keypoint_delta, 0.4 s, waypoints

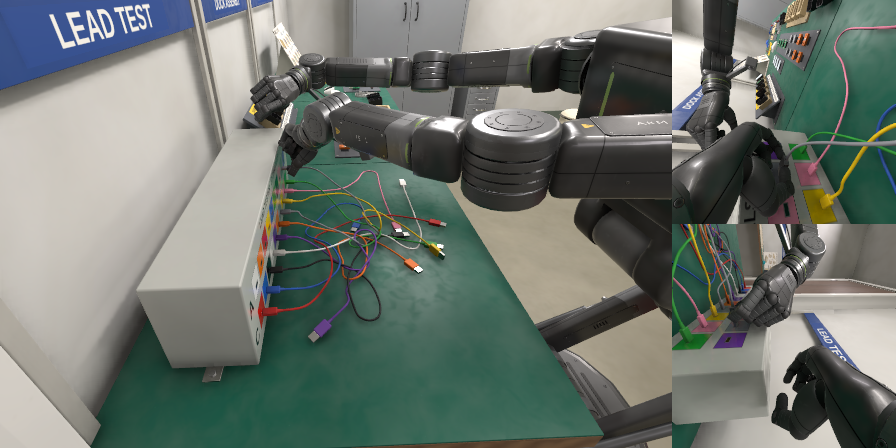R -196 259 814, -79 52 -32, 13 -37 -92, 6, tips 17 31 106, 18 62 108, 6 43 74, -10 40 66, -21 39 59. L -110 342 721, -56 82 10, -1 12 -99, 3, tips 17 -35 106, 18 -62 108, 7 -45 63, -10 -43 56, -22 -42 51. Base. Camera 431, -1 56 83, 100 2 0

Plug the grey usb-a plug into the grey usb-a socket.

R501499500500499497499503505t500499500i500500500m500500500r500500500l500500500 L498499500501499504501500495t503472477i507531475m500500500r500500500l500501500 B500501500
